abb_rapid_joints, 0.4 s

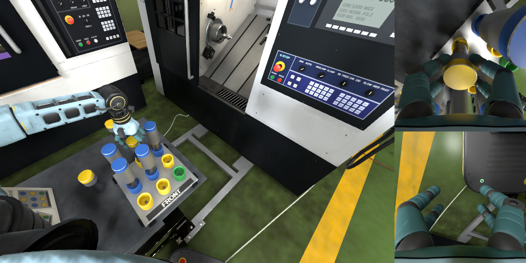R joints 8 15 -114 32 6 -15 17, 87 -233 509, 0 0 -100, 0 100 0, 63, tips 19 -40 131, 19 40 131, -19 40 131, -19 -40 131. L joints 80 78 -94 105 -96 78 -47, 425 387 990, -1 0 -100, 26 -97 0, 27, tips 20 21 129, 19 -22 130, -19 -24 131, -19 24 131. Torso joints 811. Base. Head 17 49. Camera 127 25 1508, 63 19 -75, 30 -96 0
T_ROB_R: MoveAbsJ [8.4,15.3,-113.9,32.0,6.4,-14.8,16.8], vmax, fine, tool0;
T_ROB_R: g_MoveTo 63.2;
T_ROB_R: Set_thumb [18.6,-39.8,130.9];
T_ROB_R: Set_index [18.6,39.6,131.2];
T_ROB_R: Set_middle [-18.6,39.6,131.2];
T_ROB_R: Set_ring [-18.6,-39.6,131.2];
T_ROB_L: MoveAbsJ [80.2,78.3,-94.5,105.5,-95.5,77.5,-47.1], vmax, fine, tool0;
T_ROB_L: g_MoveTo 27.1;
T_ROB_L: Set_thumb [19.6,21.0,129.5];
T_ROB_L: Set_index [18.6,-22.3,130.3];
T_ROB_L: Set_middle [-18.6,-24.0,130.6];
T_ROB_L: Set_ring [-18.6,23.7,130.5];
Set_torso [811.0];
Set_base [0.0,0.0,0.0];
Set_head [17.2,48.7];

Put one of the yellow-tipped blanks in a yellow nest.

T_ROB_R: MoveAbsJ [8.1,14.7,-113.9,30.7,6.4,-14.2,16.8], vmax, fine, tool0;
T_ROB_R: Set_thumb [18.6,-39.2,131.2];
T_ROB_R: Set_index [18.6,39.6,131.4];
T_ROB_R: Set_middle [-18.6,39.6,131.4];
T_ROB_R: Set_ring [-18.6,-39.6,131.4];
T_ROB_L: MoveAbsJ [77.6,76.4,-96.7,103.2,-97.0,73.2,-46.9], vmax, fine, tool0;
T_ROB_L: g_MoveTo 12.5;
T_ROB_L: Set_thumb [18.6,-0.2,121.2];
T_ROB_L: Set_index [19.6,12.7,111.3];
T_ROB_L: Set_middle [-17.6,14.0,109.5];
T_ROB_L: Set_ring [-17.6,-14.3,109.5];
Set_torso [812.1];
Set_base [-0.1,-0.1,0.0];
